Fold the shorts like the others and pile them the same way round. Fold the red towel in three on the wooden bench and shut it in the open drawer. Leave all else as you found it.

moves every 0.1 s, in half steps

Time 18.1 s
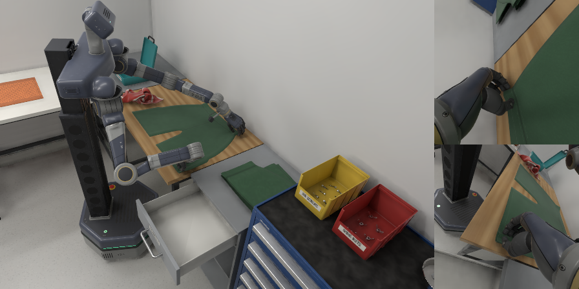C539 R476758516500600501452499588007t517545618i521564623m504569623r488570622l472572609e424719464 L548758600522593530419500559026t516471623i521431624m504428625r488431622l472429609e447700636

Rt499495503i500498501r500495500l500495500 Lt501484496i500510498m500506499r500503500l500503500
Rt499492504i500500501m500499501 Lt500495499i500506499m500505499r500505500l500505500
Rt499490504i500502501m500500501r500499500l500499500 Lt499503502i500502500m500503500r500506500l500506500
Rt499488503i500504501m500501501r500502500l500502500 Lt499510504i500498502m500501501
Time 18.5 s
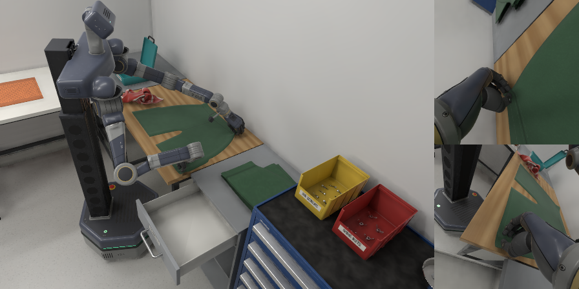C539 R476758516500600501452499588012t516538622i521563624m504567624r488565622l472567609e424719464 L548758601522593530419500559006t516459620i521440623m504435624r488437622l472435609e447700636

Rt499486503i500506501m500502501r500504500l500504500 Lt499511504i500497502r500503500l500503500
R497502500t499488502 Lt499507503m500500501r500503500l500503500
R497502500t500489502i500506501 Lt500503501i500499501m500501500
Rt500490502i500506502r500501500 Lr500502500l500502500
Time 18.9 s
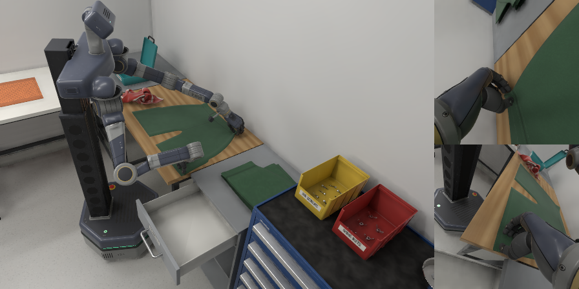C539 R476758516500600500452500588025t515528624i521567624m504568625r488569622l472571609e424719464 L547758600522593530419500559014t515466623i521439625m504436625r488440622l472438609e447700636

Rt500496501i500502501m500499501r500498500l500498500 Lt500501500m500501500r500502500
Rt500504499i500500501m500500501r500495500l500495500 Lt500502500i500498500r500499500l500499500
Rt501512497i500496499m500498499 Lt500505501i500496501m500498501r500495500l500495500
Rt501516496i500494498m500497499 Lt500506501i500494501r500492500l500492500
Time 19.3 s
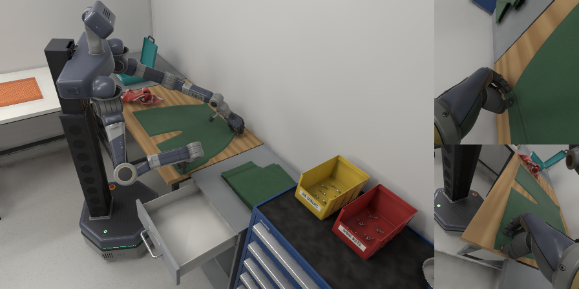C539 R476758516500600500452500588018t515533622i521566625m504567625r488565622l472567609e424719464 L547758601522593530419500559017t515469624i521439625m504435625r488438622l472436609e447700636

Rt501511497r500498500 Lt500506501m500497500
Rt500504500i500497500l501499500 Lt500505501i501494501
Rt500497501i500500501l501498500 Li501494501
Rt500495502i500502501r500498500 Lt500503500i501494501
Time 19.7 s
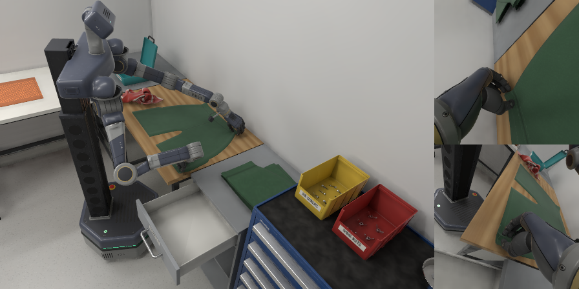C539 R476758516500600501452500588010t516539621i521562624m504566624r488563622l473565609e424719464 L547757601522593530419500559025t515473625i521435625m504433625r488433622l472431609e447700636

Rt500497501i500501500l500498500 Lt500499500i500497501r500503500l500503500
Lt500494499i500501500m500501500r500506500l500506500
Lt501487497i500505499m500502499
L497502500t502482495i500508498m500504499
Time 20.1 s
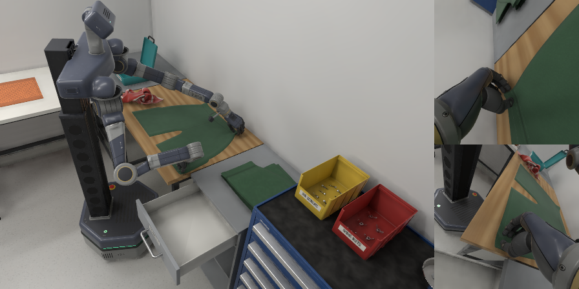C539 R476758516500600501452500588012t516537622i521562624m504566624r488561622l473563609e424719464 L548758601522593530419500559015t515465623i521437625m504434625r488438622l472436609e447700636

Rt500502500i500499500m500498500 Lt502481493i500510497m500505498
Rt501510497i500495499m500496499 L497500500t502481492i499511496m500506498
Rt502519492i500490497m500493498 Lt502484492i499510496m500506498r500501500l501501500
Rt503525487i500486495m500491497r500499500l500499500 Lt502484493i499511496r500502500l501502500
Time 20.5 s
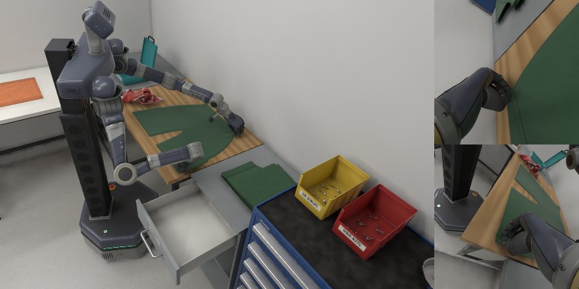C539 R476758516500600500452500588001t516545620i521560624m504563623r488561622l472563609e424719464 L547758600522593530419500559000t516455619i520441623m504440623r488439622l472437609e447700636

Rt503523488i499485495m500491498r500498500l500498500 Lm500504499
Rt504522488i499484494m501492498 Lt501491497i500509498m500502501r500502500l500502500
Rt504523487i499482493m501491497r500498500l500498500 Lt501496499i500507499m500501501r500502500l500502500
Rt504524486i500481493m501490497r500497500l500497500 Lt501495498i500508498r500502500l500502500
R499502498 Lt501493497i500509497m500503499r500503500l500503500
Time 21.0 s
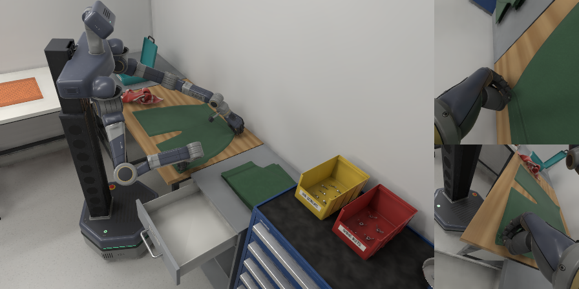C539 R476758516500600501452499588000t516547620i521560624m504561624r488559622l472560609e424719464 L548758600522593530419500559000t516455621i520441625m504441624r488442622l473440609e447700636

Rt504525485i499480492 Lt501491497
Ri497480492m500489496r500498500l500498500 Lt501490496i500509497
Rt503526485r500498500 Lt501488495i500511496m500503499
Rr500498500 Lt502484493i500513496m500504499
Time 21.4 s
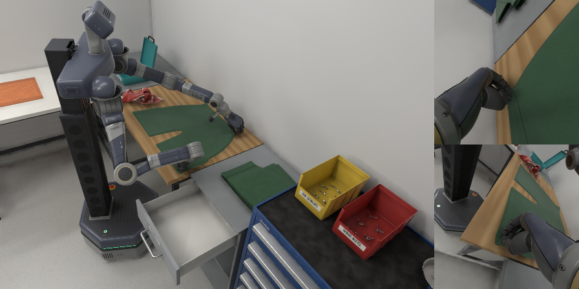C539 R476758516500600501452499588000t516547620i521560625m504560625r488557622l472558609e424719464 L548758600522593530419500559000t516455621i521441625m504441624r488444622l473442609e447700636

Rt504527484i499479491m501489495r500497499l500499500 Lt502482491i499515495m500505498
Rm501488495 Lt502480490i499516494m500506498l500501500
Rt504527484l500499500 Lt503476486i499519492m501507497r500501500
Rr500498500 Lt504472484i499521491m501508497
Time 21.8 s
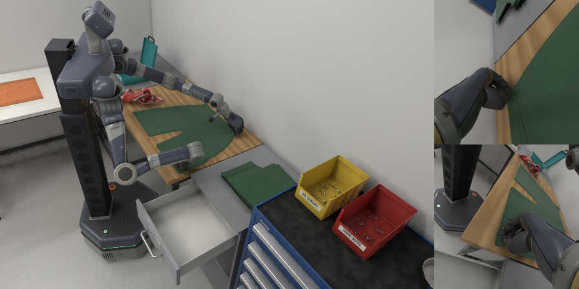C539 R476758516500600500452500588000t516550619i527553623m504559625r488555621l472557609e424719464 L548757600522593530419500559000t516454621i521441625m504443624r488445622l473443609e447700636

Ri493486494l500499500 Lt504471482i499522490r500502500l500501500
Rt504524485 Lm500508496
Rm501488495 Lt504477488i503520493m500507497l500501500
Ri497484492m501487495r500498500l500499500 Lt502478489l500501500
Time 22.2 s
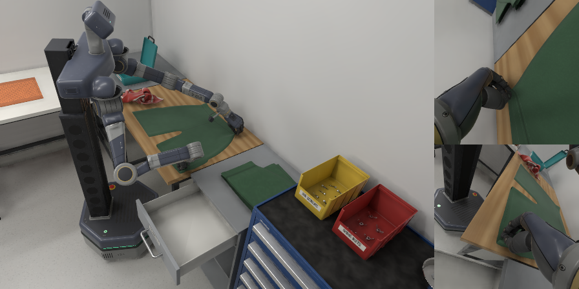C539 R476758516500600500452500588000t514552619i522555624m503560625r487555622l472556609e424719464 L548757600522593530419500559000t517453621i521440625m504448622r488446622l472444609e447700636

Lt502475486i499522491m501504499r500501500l500501500
Ri498482491 Lt503471482i498525489m501504499r500502500l500502500
hold
Li499526489
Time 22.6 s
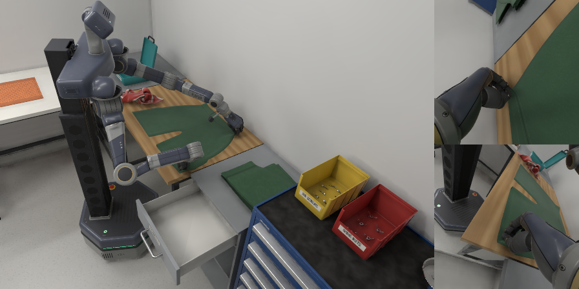C539 R476758516500600500452500588000t512553618i519554624m502561625r487553622l472555609e424719464 L547757600522593530419500559000t516452621i519440626m505451621r488448622l472446609e447700636

Lm500502499l500501500
hold
R497500503 L497500503t504471482r500501500
R494490508 L495494507m500502499
R490482513 L494488508
R489476515 L492482509t504472483e500490516
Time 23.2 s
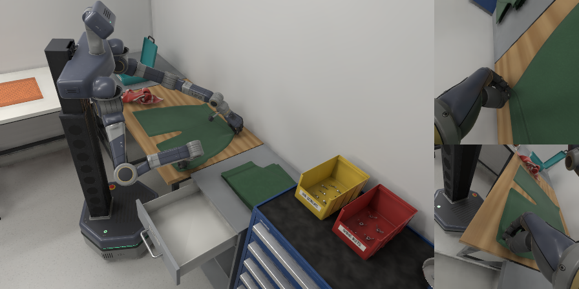C539 R475756517500600500452500588000t511553618i518554624m502562626r487553622l472555609e424719464 L547757601522593530419500559000t517451621i520440626m505452621r488449622l472447609e446700637

R489474515m502484493 L492480509t502479488i500522491m500500501
R489474515 L491482511t501486494i500518494m500498502
R489474515t509522487e508488494 L492484509t500490496i500515495m499497502
R489476515l501499500e509484489 L492484509i500516495l500501500
